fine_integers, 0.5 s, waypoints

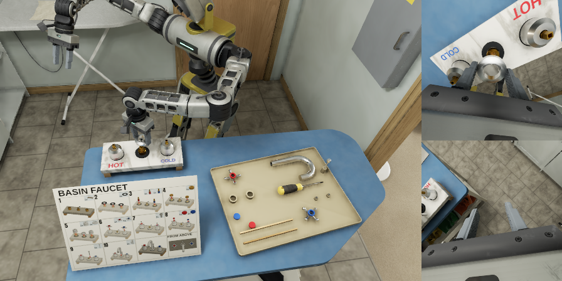R 498 -319 296, 46 12 -88, 24 -97 0, 52. L 477 91 138, 0 1 -100, 11 -99 -1, 55. Base. Camera 922 748 1040, -52 -38 -76, -63 77 5
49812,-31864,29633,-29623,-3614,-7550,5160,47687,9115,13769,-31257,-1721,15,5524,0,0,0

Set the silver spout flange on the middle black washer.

49794,-31859,29627,-29618,-3615,-7552,5160,48203,9258,13004,-31280,-1708,-28,4541,0,5,1
